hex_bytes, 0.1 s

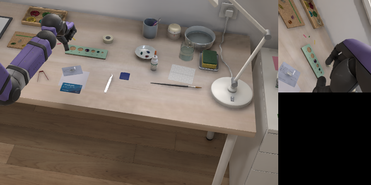R -215 1133 1448, 32 94 11, -15 -6 99, 13, tips 17 25 104, 18 70 106, 6 36 87, -9 32 78, -18 32 71. Camera 1303, 5 69 72, 100 -7 0

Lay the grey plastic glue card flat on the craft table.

7C28598307FB7D67C4E4E800800800800800800800800800800800800800800800
